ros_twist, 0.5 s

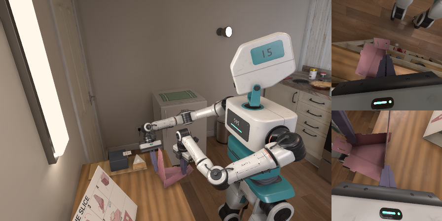R 542 -198 38, -7 54 -84, 99 15 1, 0. L 390 -123 42, 0 -8 -100, -43 90 -7, 1. Base. Camera 659 836 846, -18 -91 -38, -98 21 -6

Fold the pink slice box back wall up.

right_twist: {linear: {x: 0.000, y: 0.000, z: 0.000}, angular: {x: 0.00, y: 0.00, z: 0.00}}
right_gripper: {position: 0.000}
left_twist: {linear: {x: 0.001, y: -0.003, z: 0.002}, angular: {x: 0.10, y: 0.05, z: 0.00}}
left_gripper: {position: 0.000}
cmd_vel: {linear: {x: 0.000, y: 0.000}, angular: {z: 0.000}}
